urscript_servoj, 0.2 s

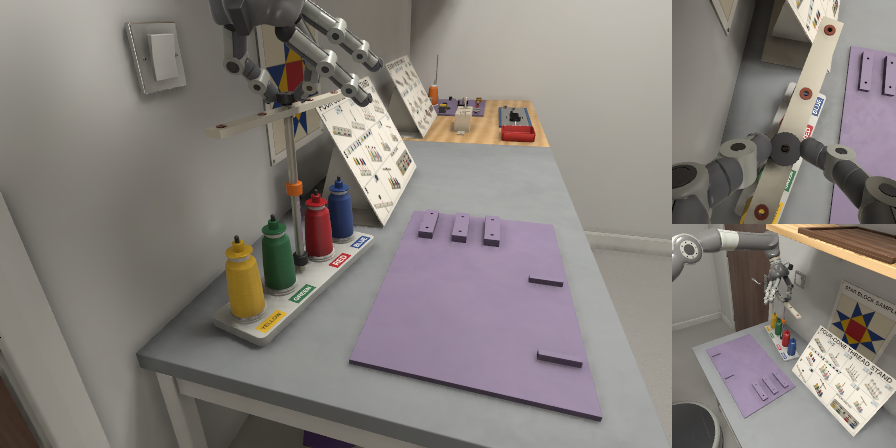R joints -16 52 -20 45 -45 98 147, 797 -38 326, 8 -51 -86, -99 -15 0, 23, tips 0 -23 178, 30 126 155, 0 23 179, -30 117 163. Torso joints 792. Base. Camera 511 503 404, 33 -83 -44, -94 -35 -4
servoj([-0.2792, 0.9130, -0.3419, 0.7919, -0.7940, 1.7082, 2.5712])
rq_move(217)
set_thumb([0.000, -0.023, 0.178])
set_index([0.030, 0.126, 0.155])
set_middle([0.000, 0.023, 0.179])
set_ring([-0.030, 0.117, 0.163])
set_torso([0.792])
set_base([0.000, 0.000, 0.0000])

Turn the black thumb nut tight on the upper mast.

servoj([-0.2791, 0.9120, -0.3414, 0.7941, -0.7937, 1.7072, 2.5712])
set_thumb([0.000, -0.024, 0.178])
set_middle([0.000, 0.024, 0.179])
set_ring([-0.030, 0.117, 0.164])
set_base([0.000, 0.000, -0.0001])
